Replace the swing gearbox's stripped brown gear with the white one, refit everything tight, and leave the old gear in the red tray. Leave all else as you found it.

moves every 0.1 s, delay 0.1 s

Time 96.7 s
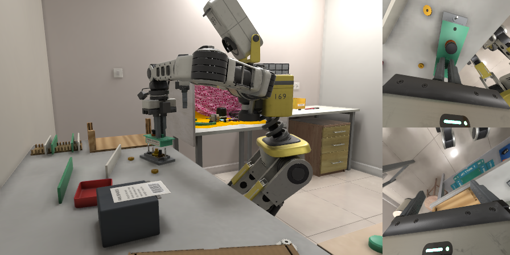C509 R491525574500600500500500400110e507487643 L472542478500600500577500564009e510486419

L530500455
L529501454
L528507457
L525516463
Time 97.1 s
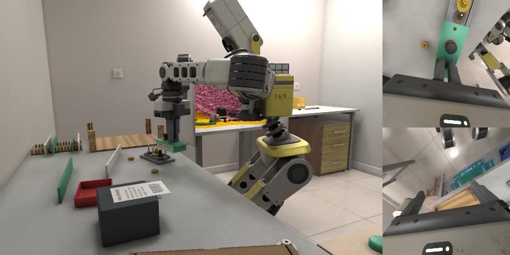C509 R491525574500600500500500400110e507487643 L485543458500600501577500564009e531491406

L515528476
L506535490
L501529498
L500518500
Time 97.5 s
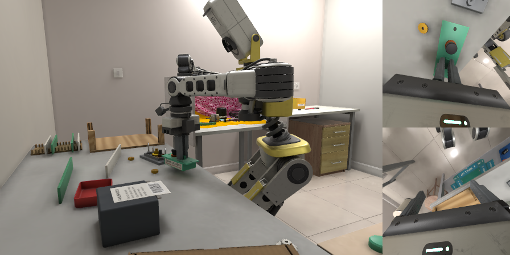C509 R491525574500600500500500400110e507487643 L491555450501600500577499564009e544496402

L500509500
hold
hold
L500501500500500501511
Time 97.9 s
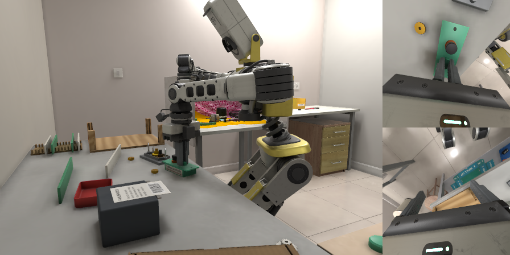C509 R491525574500600500500500400110e507487643 L491558450500600500577500564009e544497402

hold
hold
hold
L500499500
L500494500
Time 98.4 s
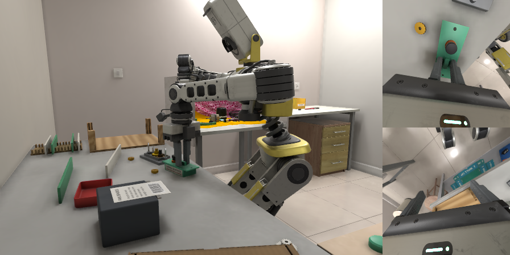C509 R491525574500600500500500400110e507487643 L491558450500600500577500564020e545497402

L498487502500500500503
L493479510
L487475519
L480483530e460488511
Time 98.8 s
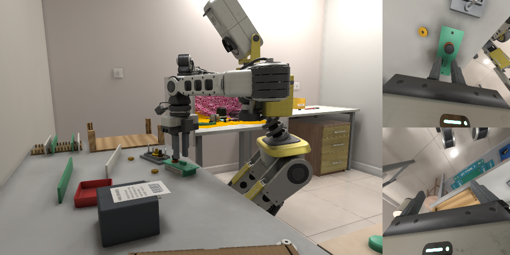C509 R491525574500600500500500400110e507487643 L489551453500600500577500564023e543496403

L474494538e451485517
L472500542
L472500543
L472500543
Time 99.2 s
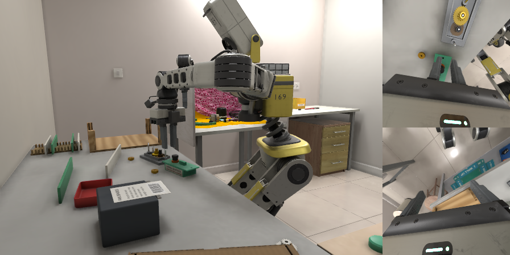C509 R491525574500600500500500400110e507487643 L477548469500600500577500564023e523490410

L473500540
L479500533
L485500524
L492500513
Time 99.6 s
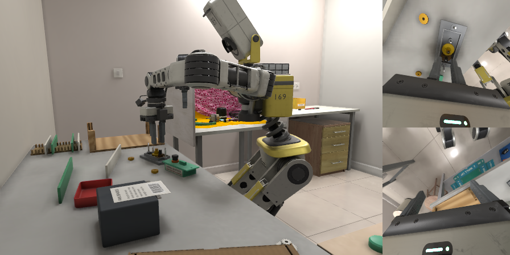C509 R491525574500600500500500400110e507487643 L467548485500600500577500564023e505488422

hold
hold
hold
hold
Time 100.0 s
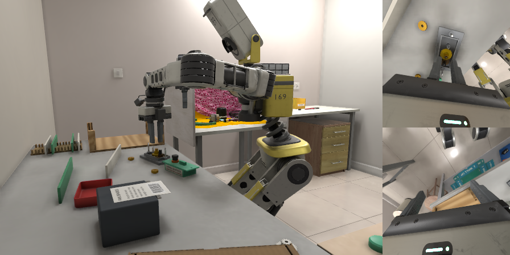C509 R491525574500600500500500400110e507487643 L466548487500600500577500564023e502488425

L499509500500501500500
L499517500
L500519499
L500516499
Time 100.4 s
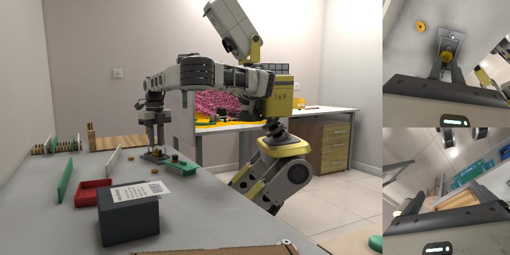C509 R491525574500600500500500400110e507487643 L465553487500600500578500563023e502490425

L500510500
hold
hold
L500499500501500500484
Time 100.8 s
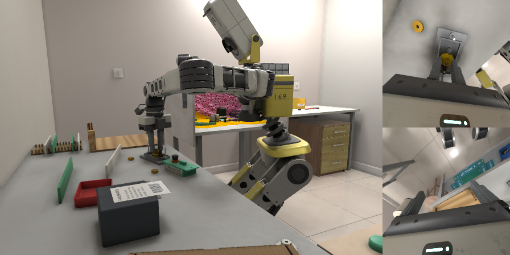C509 R491525574500600500500500400110e507487643 L466557487500600500578500563023e502492425

hold
L500500500
hold
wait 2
L500494500
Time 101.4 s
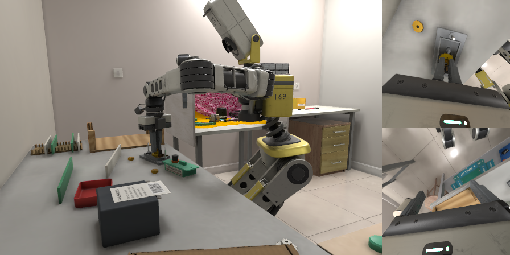C509 R491525574500600500500500400110e507487643 L466556487500600501578500563010e502492425

L498488499
L491482494
L481481488
L471489484e498493503
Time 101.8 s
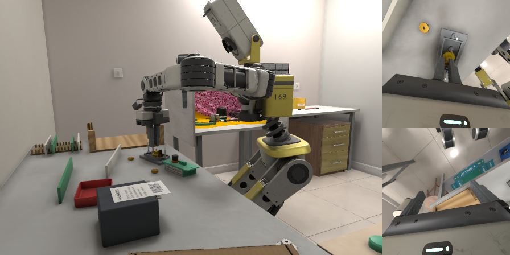C509 R491525574500600500500500400110e507487643 L463551485500600501578500563010e502490425

L466500481
L471514483
L480526488499500500500
L490531494
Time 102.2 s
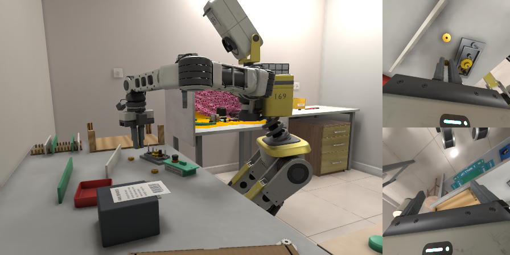C509 R491525574500600500500500400110e507487643 L450553478500600501577499563010e501490426

L497530498
L500522500
L500513500
L500505500
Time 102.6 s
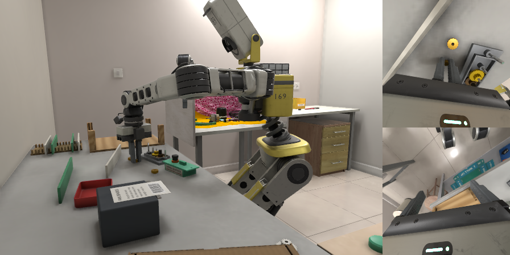C509 R491525574500600500500500400110e507487643 L449564477500600500578500563010e499495428

hold
L500501500
hold
L500501500500500500511
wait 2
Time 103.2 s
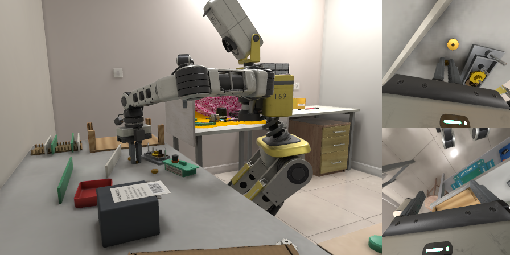C509 R491525574500600500500500400110e507487643 L449565477500600500578500563010e499496428

hold
L500500500
L500495500
L500488500
L500477500
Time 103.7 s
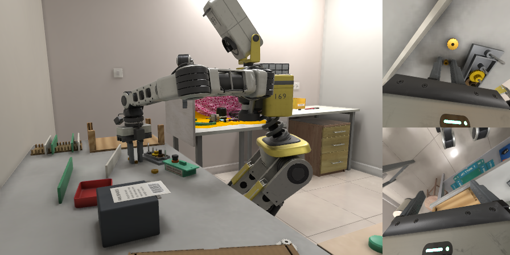C509 R491525574500600500500500400110e507487643 L449563477500600500578500563021e499495428

L502471501500500500504
L511471506
L522477513
L529488517
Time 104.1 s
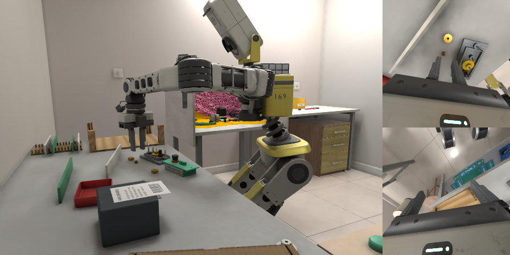C509 R491525574500600500500500400110e507487643 L452552479500600500578500563025e501491426

L532497519e504495496
L527500516e503495497
L519501511
L510501505
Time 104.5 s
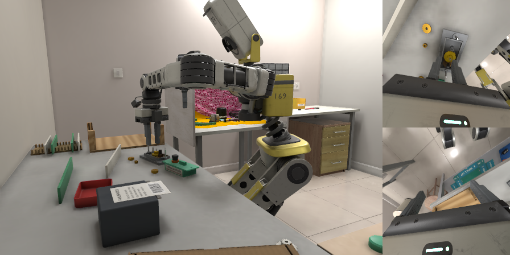C509 R491525574500600500500500400110e507487643 L464550486500600500578500563025e502488425

L503500502
hold
hold
L500509500
L500518500
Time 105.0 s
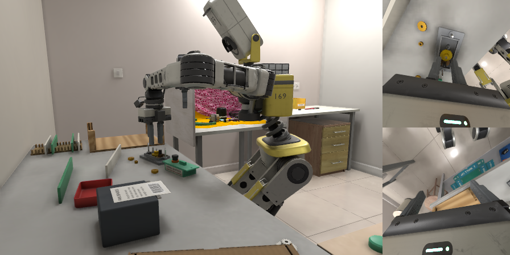C509 R491525574500600500500500400110e507487643 L466550487500600500578500563025e502488425

L500521500
L500518500
L500511500
hold
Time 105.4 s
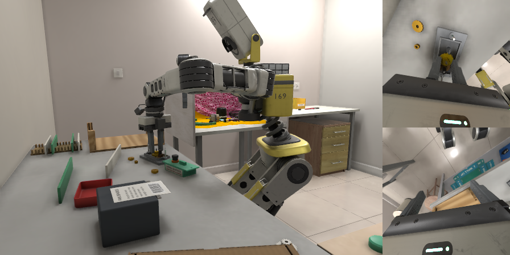C509 R491525574500600500500500400110e507487643 L466558487500600500578500563025e501492425

hold
L500500500500500500483
hold
hold
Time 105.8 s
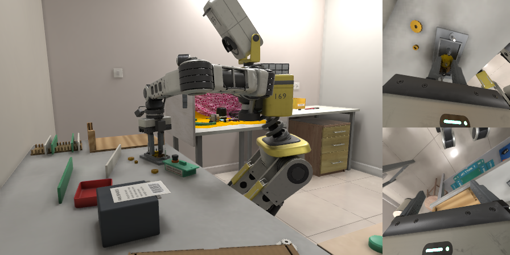C509 R491525574500600500500500400110e507487643 L466559487500600500578500563024e501492425

hold
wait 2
L500496500
L500491500
L500485500
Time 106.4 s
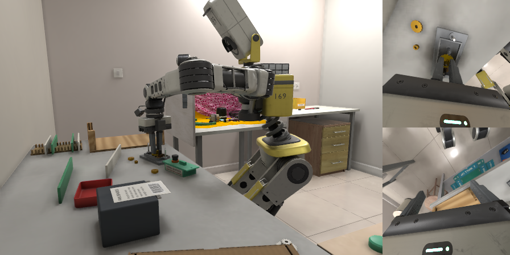C509 R491525574500600500500500400110e507487643 L466558487500600500578500563014e501492425

L499480498
L494478489
L488480478
L482488469
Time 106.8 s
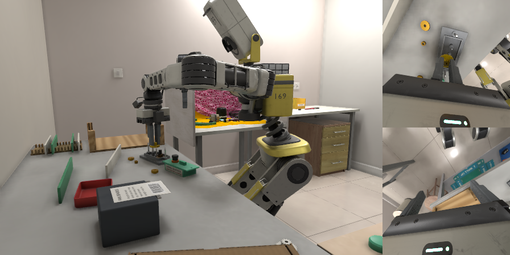C509 R491525574500600500500500400110e507487643 L464549484500600500578500563014e503489424

L479499464
L482513468
L487525476500500500500e505506495
L493531487
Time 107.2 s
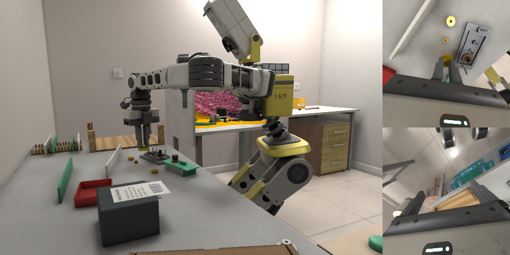C509 R491525574500600500500500400110e507487643 L456551470501600500578499563014e507490420

L498531496
L500524500
L500514500
L500506500
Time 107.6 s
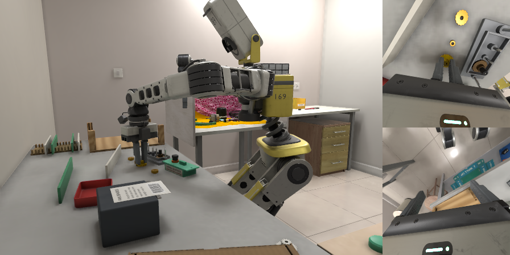C509 R491525574500600500500500400110e507487643 L455562468500600500578500563014e507494420

hold
hold
L500501500500500500511
hold
hold
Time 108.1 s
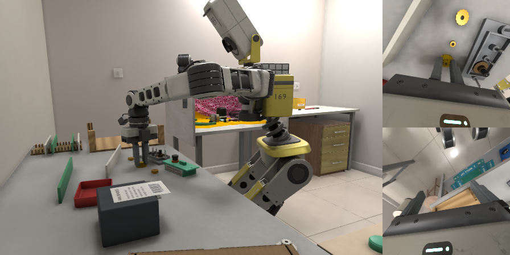C509 R491525574500600500500500400110e507487643 L455563468500600500578499563025e507495420

hold
L500497500
L500492500
L501483501
L502474502
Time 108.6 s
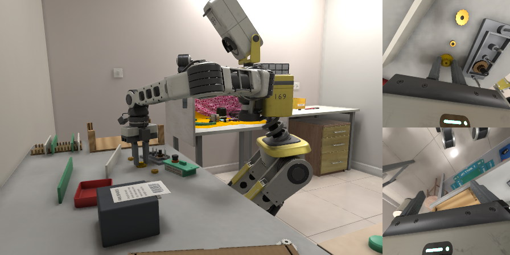C509 R491525574500600500500500400110e507487643 L455562468500600500578500563025e507494420

L507472507500500500497
L515477515
L523485522
L527494526
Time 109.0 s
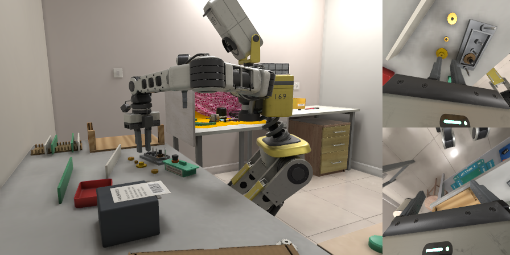C509 R491525574500600500500500400110e507487643 L458551471500600500578500563022e508490419

L525499524
L518500518
L511500511
hold
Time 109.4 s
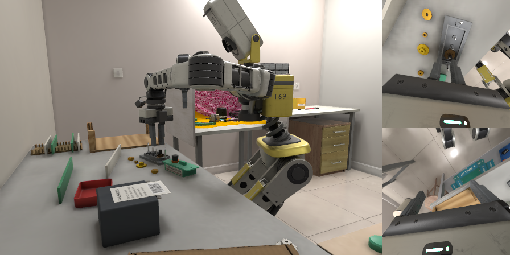C509 R491525574500600500500500400110e507487643 L468549481500600500578500563022e507489420

L501500501
hold
hold
L500508500
L500516500
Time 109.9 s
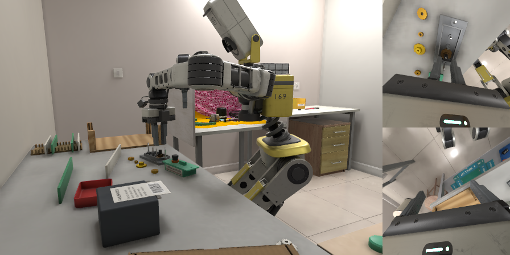C509 R491525574500600500500500400110e507487643 L470549482500600500578500563022e507489420

L500519500e499504500
L500517500
L499509500
L500503500
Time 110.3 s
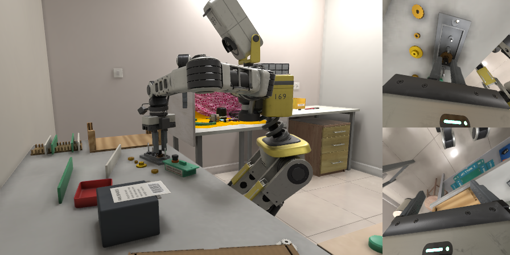C509 R491525574500600500500500400110e507487643 L470557482500600500578500563022e506491421

hold
L500500499500499500485
hold
L500500500500500500500
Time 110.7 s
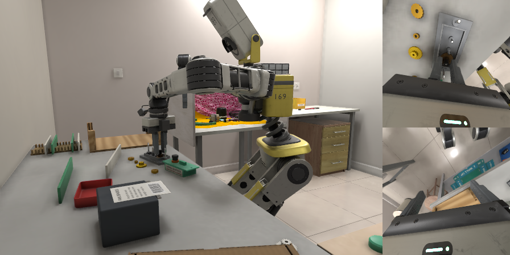C509 R491525574500600500500500400110e507487643 L470557482500600500577500564011e506492421

hold
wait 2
L500491500500500500504
L499481498
L496477487
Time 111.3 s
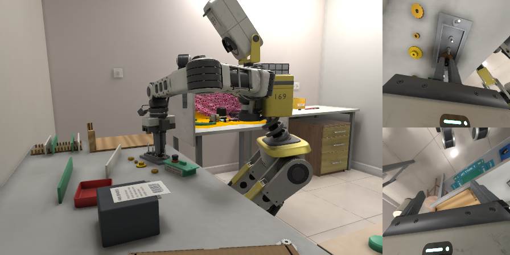C509 R491525574500600500500500400110e507487643 L470556482500600500577500563010e506491421

L491480474
L487488464
L485498458
L486511461
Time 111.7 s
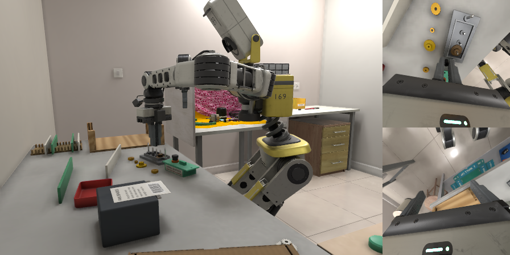C509 R491525574500600500500500400110e507487643 L466548472500600501577499564010e512489416

L489522469
L493531482e502507498
L498533493
L500525499
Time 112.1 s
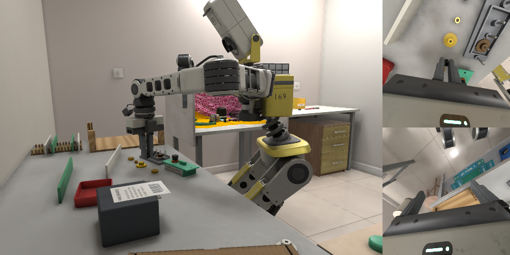C509 R491525574500600500500500400110e507487643 L461556459501600501577499564010e516493413

L500516501
L500507501
L500502500
hold
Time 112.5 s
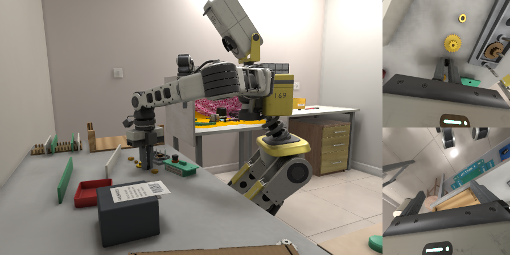C509 R491525574500600500500500400110e507487643 L461564459500600500577500563010e516495413

hold
L500501500500500500511
hold
L500500500
hold
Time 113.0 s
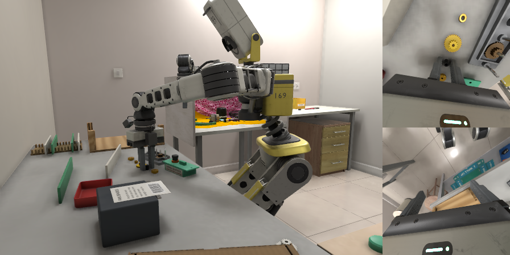C509 R491525574500600500500500400110e507487643 L461564459500600500577500563021e516495413

L500495500
L500489500
L500479501
L501470503
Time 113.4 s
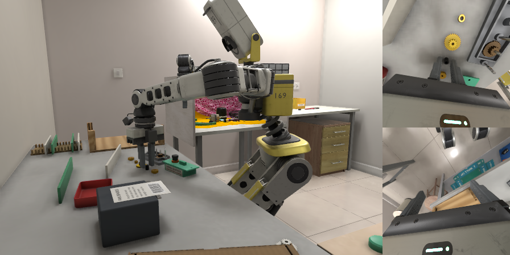C509 R491525574500600500500500400110e507487643 L461561459500600500577500563021e516494413

L505470513500500500504
L510479527
L513490538
L514497541e482494514
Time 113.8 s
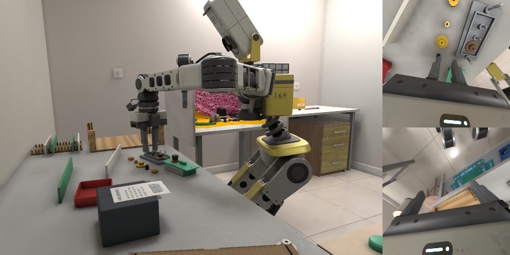C509 R491525574500600500500500400110e507487643 L464550467500600500577500563025e515491414

L513500537e483493514
L510500528
L506500517
L503501507
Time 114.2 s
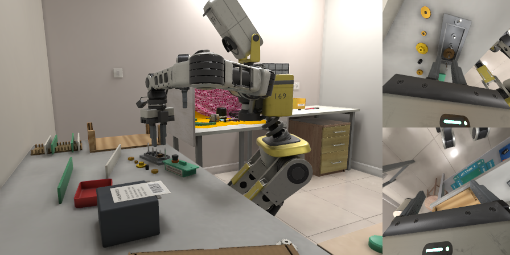C509 R491525574500600500500500400110e507487643 L469550481500600500577500563025e508489420

L501501502
hold
hold
L500510500
L500520500
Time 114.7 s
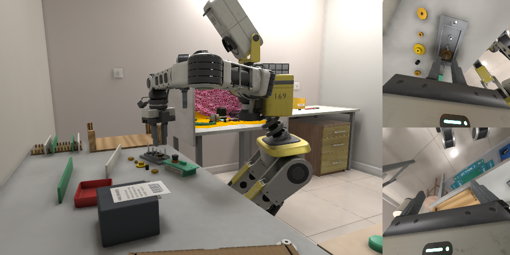C509 R491525574500600500500500400110e507487643 L470550482500600500577500563025e507489420

L499523500
L499520500499500500500
L500513500
L500504500500500500500
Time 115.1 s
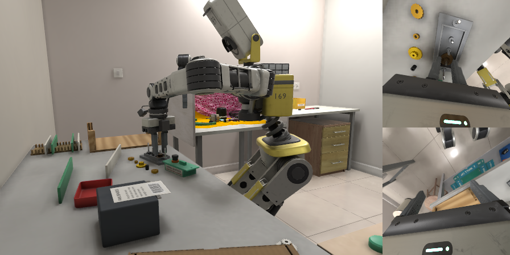C509 R491525574500600500500500400110e507487643 L469559482500600500577500563025e506492421

hold
hold
L500501500500500500483
hold
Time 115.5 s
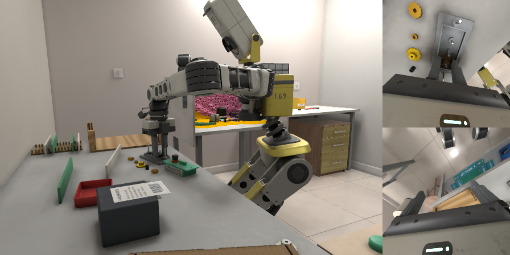C509 R491525574500600500500500400110e507487643 L469560482500600500577500563025e506493421

hold
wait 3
L500496500
L500489500
L500480500
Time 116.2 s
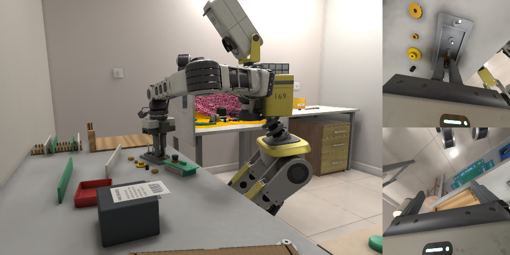C509 R491525574500600500500500400110e507487643 L469559482500600500577500563014e506493421

L499475497
L494475485
L487478471
L482487460
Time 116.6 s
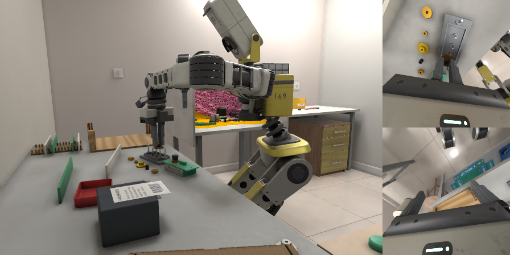C509 R491525574500600500500500400110e507487643 L468548478500600500577500563014e508489419

L479496453
L478501450e516500489
L478501450
L478499451
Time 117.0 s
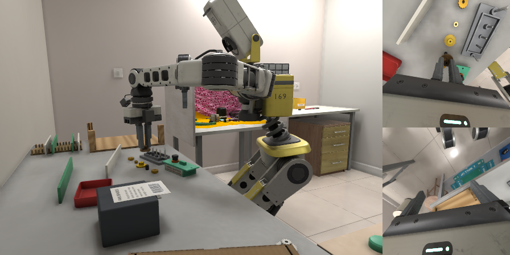C509 R491525574500600500500500400110e507487643 L459546457501600500577499563014e515489414

L478500450
L478500450
L478500451
L478500451
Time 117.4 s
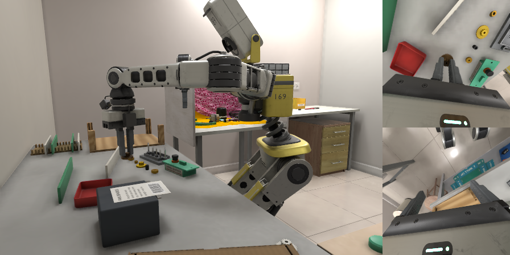C509 R491525574500600500500500400110e507487643 L449546436501600500577499563014e517491413

L478500451
L478500451
L479502454
L485508467
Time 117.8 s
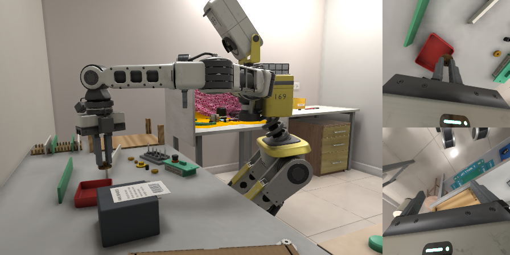C509 R491525574500600500500500400110e507487643 L440546414501600500577499564014e513492416

L491513481
L495511492
hold
hold
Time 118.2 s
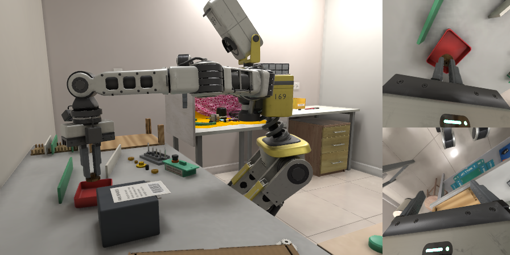C509 R491525574500600500500500400110e507487643 L436550406500600500577500563014e507494420

hold
L501507501
L502516503
L501523503
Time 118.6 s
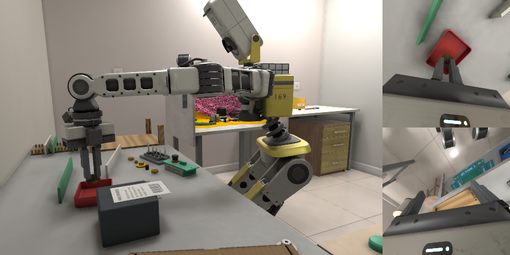C509 R491525574500600500500500400110e507487643 L437552407500600500577500563014e507494420

L500524501
L500518500
L500511500
L500505500
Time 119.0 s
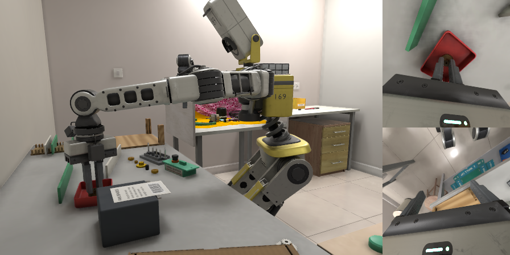C509 R491525574500600500500500400110e507487643 L437561407500600500577500563014e507498419

hold
hold
L500502500500500500511
hold
hold
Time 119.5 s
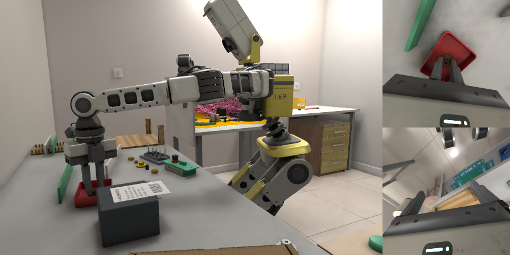C509 R491525574500600500500500400110e507487643 L437562407500600500577500563025e507498420

hold
L500497500
L500492499
L500481500e501489500
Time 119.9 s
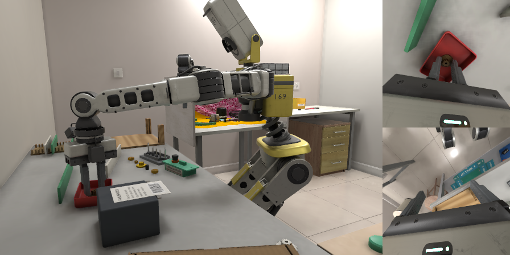C509 R491525574500600500500500400110e507487643 L437561407500600500577500563025e507498419

L500468500e502484499
L504460498500500500506e503481497
L510459495e509484493
L521468488e521489485
